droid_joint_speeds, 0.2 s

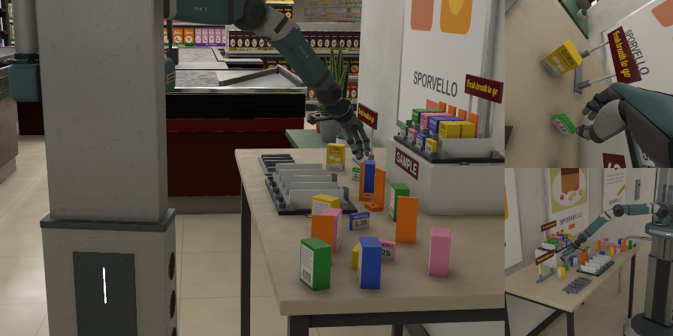R joints 51 83 52 2 -31, 526 -591 925, -14 -32 -94, 89 -46 3, 22, tips 15 28 124, 22 65 126, 4 65 125. Torso joints 859. Base. Camera -1400 -409 1348, 97 7 -24, 8 -100 1

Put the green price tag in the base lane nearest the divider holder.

[0.01, 0.20, -0.21, 0.02, 0.02, 0.77, 0.000, 0.000, 0.000, 0.000, 0.000, 0.000, 0.000, 0.000, 0.000, 0.001, 0.000, 0.000, 0.00]
